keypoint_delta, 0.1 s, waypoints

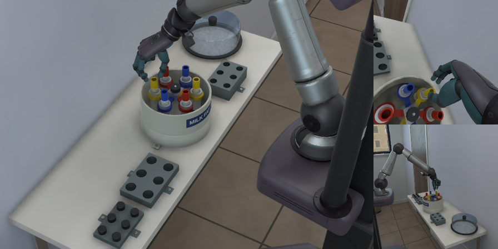R -103 1160 1367, -1 100 0, -98 -1 -21, 28, tips 15 25 124, 24 68 126, 6 68 125, -10 43 58, -22 41 53. Base. Camera 1365, 0 71 71, 100 0 0

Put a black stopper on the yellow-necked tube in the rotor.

R460519365495500521506500477t500500500i500501500m501502500r500498507l501498506
